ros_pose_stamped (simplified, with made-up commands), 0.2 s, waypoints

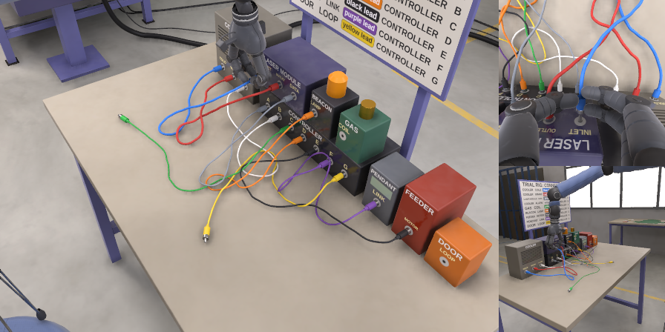R 884 -230 144, 9 -2 -100, 24 97 0, 5, tips 0 -16 159, 15 8 161, -15 14 160. Base. Camera 93 -925 874, 53 47 -70, 66 -75 0
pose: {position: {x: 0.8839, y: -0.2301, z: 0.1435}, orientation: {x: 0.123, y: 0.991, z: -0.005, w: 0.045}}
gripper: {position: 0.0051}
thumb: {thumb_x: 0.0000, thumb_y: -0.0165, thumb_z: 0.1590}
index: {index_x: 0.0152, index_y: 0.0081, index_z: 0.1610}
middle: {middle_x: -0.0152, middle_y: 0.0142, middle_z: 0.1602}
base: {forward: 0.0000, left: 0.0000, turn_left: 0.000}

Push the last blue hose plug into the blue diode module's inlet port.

pose: {position: {x: 0.8887, y: -0.2306, z: 0.1438}, orientation: {x: 0.127, y: 0.991, z: -0.004, w: 0.045}}
gripper: {position: 0.0000}
thumb: {thumb_x: 0.0000, thumb_y: -0.0055, thumb_z: 0.1520}
index: {index_x: 0.0152, index_y: -0.0029, index_z: 0.1550}
middle: {middle_x: -0.0152, middle_y: 0.0052, middle_z: 0.1552}
